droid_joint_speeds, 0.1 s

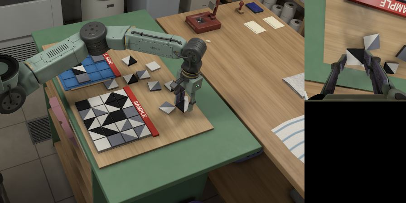R joints -16 103 88 65 -100 -97 -63, 829 -188 70, 1 0 -100, -23 97 0, 47. Torso joints 618. Base. Camera 192 -1008 1081, 37 61 -70, 89 -45 8

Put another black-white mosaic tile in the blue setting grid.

[-0.76, 0.08, -0.10, 1.03, -0.15, 0.13, -0.19, 0.65, 0.012, 0.000, 0.000, 0.00]
